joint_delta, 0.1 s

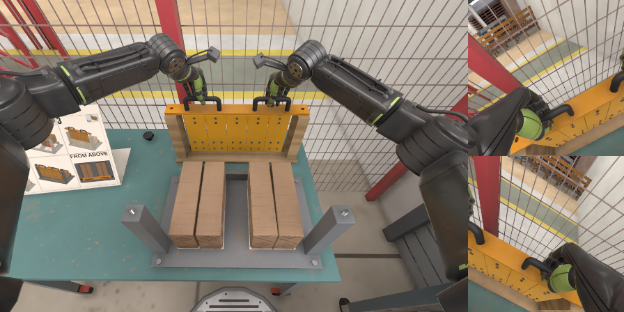R joints 79 26 -72 72 56 -67 49, 667 -116 271, 0 16 -99, 100 -1 0, 0, tips 16 46 122, 21 56 124, 5 48 124, -13 51 121, -28 62 109. L joints 93 25 -95 69 72 -55 54, 673 100 282, 0 -17 -98, -100 1 0, 8, tips 15 -37 124, 21 -60 125, 4 -59 125, -12 -60 121, -28 -61 109. Torso joints 454. Base. Head 0 50. Camera 106 0 678, 64 0 -77, 0 -100 0

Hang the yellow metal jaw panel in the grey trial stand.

R504501500505497495506500t503526485i499484493m500492495r501498499l501497499 L505502502504499495505492t504467483i499517493m501508496r500504498l500503499 B500500500
